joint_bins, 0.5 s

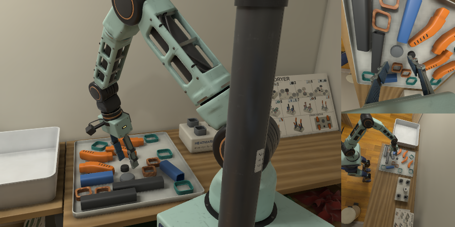R joints -26 40 -18 104 -6 38 -86, 526 26 90, 5 -26 -96, 98 21 0, 65. Torso joints 419. Base. Camera -317 415 608, 77 -52 -35, -56 -83 1

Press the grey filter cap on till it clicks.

128 133 129 128 128 124 130 119 128 128 128 128
